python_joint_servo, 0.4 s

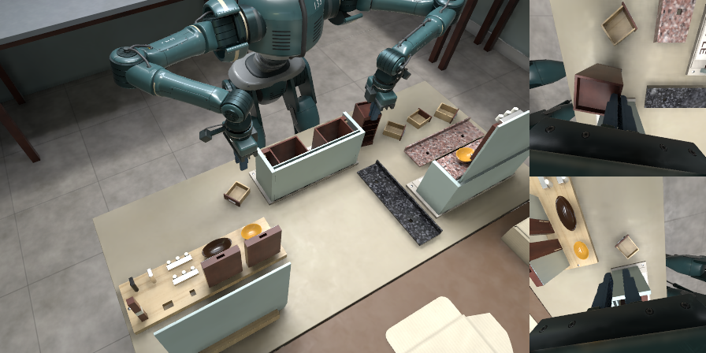R joints 119 71 -116 114 -81 88 -50, 399 -337 210, 0 0 -100, -100 -1 0, 18. L joints 94 44 -99 120 90 -83 153, 380 147 149, 0 0 -100, 98 -22 0, 4. Torso joints 380. Base. Camera 1007 -590 1039, -52 28 -81, 47 88 0
right.servo_j([2.085, 1.235, -2.031, 1.982, -1.413, 1.535, -0.874])
right.gripper.move(0.018)
left.servo_j([1.649, 0.768, -1.725, 2.089, 1.571, -1.456, 2.666])
left.gripper.move(0.004)
torso.move(0.380)
base.move(0.000, 0.000, 0.000)

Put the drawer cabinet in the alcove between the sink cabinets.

right.servo_j([2.086, 1.236, -2.031, 1.982, -1.413, 1.535, -0.874])
left.servo_j([1.662, 0.770, -1.713, 2.091, 1.589, -1.470, 2.666])
left.gripper.move(0.000)
